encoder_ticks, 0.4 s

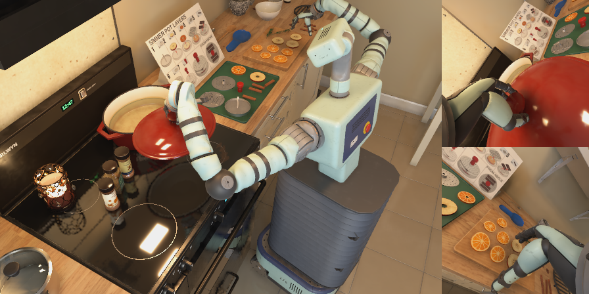R joints 27 92 12 103 115 -98 51, 480 -446 1092, 0 0 -100, 100 0 0, 81, tips 13 -10 103, 18 89 104, 3 90 105. L joints 23 90 26 105 130 -109 43, 441 428 1130, 1 0 -100, -96 27 -1, 22, tips 14 -19 103, 21 -57 104, 2 -50 103. Torso joints 204. Base. Camera -320 1067 1996, 46 -53 -71, -75 -66 1
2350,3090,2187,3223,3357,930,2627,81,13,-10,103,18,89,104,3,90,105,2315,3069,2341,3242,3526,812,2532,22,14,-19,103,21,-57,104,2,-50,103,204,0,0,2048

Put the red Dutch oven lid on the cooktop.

2347,3087,2189,3222,3354,931,2625,81,13,-10,103,18,89,104,3,90,105,2125,2923,2531,3378,3502,740,2559,8,17,-53,89,18,-40,99,4,-37,96,204,0,0,2048
